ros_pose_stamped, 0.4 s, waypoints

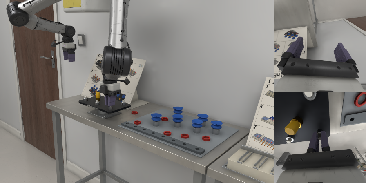R 49 -94 87, 0 0 -100, 30 -95 0, 10. L 24 475 231, 0 0 -100, 0 100 0, 94. Base. Camera -477 -1253 489, 49 83 -26, 86 -50 1
right_pose: {position: {x: 0.0489, y: -0.0943, z: 0.0873}, orientation: {x: 0.988, y: 0.153, z: -0.001, w: 0.001}}
right_gripper: {position: 0.0105}
left_pose: {position: {x: 0.0244, y: 0.4747, z: 0.2313}, orientation: {x: 0.000, y: -1.000, z: 0.000, w: 0.000}}
left_gripper: {position: 0.0940}
base: {forward: 0.0000, left: 0.0000, turn_left: 0.000}

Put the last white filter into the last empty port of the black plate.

right_pose: {position: {x: 0.0489, y: -0.0944, z: 0.0842}, orientation: {x: 0.988, y: 0.153, z: 0.000, w: 0.000}}
right_gripper: {position: 0.0285}
left_pose: {position: {x: 0.0244, y: 0.4746, z: 0.2313}, orientation: {x: 0.000, y: -1.000, z: 0.000, w: 0.000}}
base: {forward: 0.0000, left: 0.0001, turn_left: 0.000}
